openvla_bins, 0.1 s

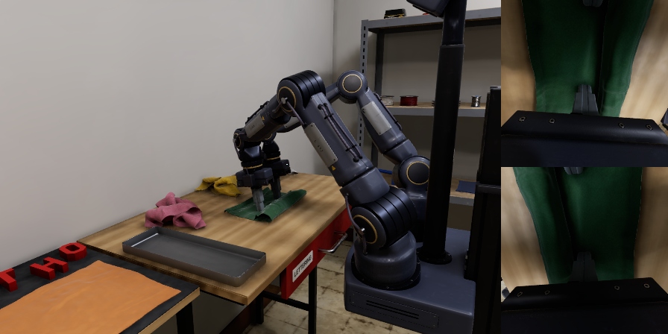R 94 99 1293, 17 97 14, -84 7 54, 0. L 30 127 1187, 18 97 15, 84 -7 -54, 0. Base. Camera 1219, -3 -97 -24

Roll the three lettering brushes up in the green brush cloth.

128 128 128 128 128 128 21 128 128 128 128 128 128 21 128 128 128
